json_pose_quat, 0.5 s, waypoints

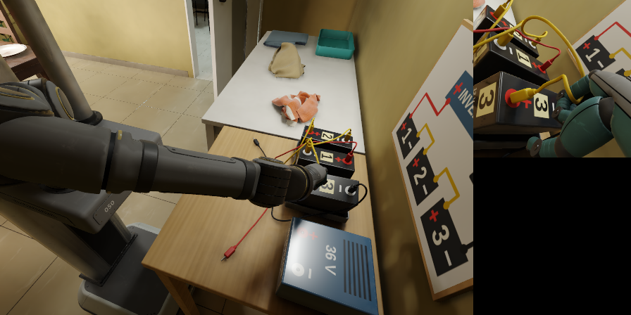R 598 133 132, 20 23 -95, 58 76 30, 4, tips 13 17 104, 17 30 60, 6 37 63. Base. Camera 532 -217 545, -22 67 -71, 95 32 2
{"arm": {"position": [0.598, 0.133, 0.132], "rotation": [0.055, 0.319, 0.935, 0.143], "gripper": 0.004, "thumb": [0.013, 0.017, 0.104], "index": [0.017, 0.030, 0.060], "middle": [0.006, 0.037, 0.063]}, "base": [0.000, 0.000, 0.000]}

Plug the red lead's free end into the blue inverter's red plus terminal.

{"arm": {"position": [0.616, 0.152, 0.136], "rotation": [0.081, 0.128, 0.977, 0.152], "gripper": 0.003}}
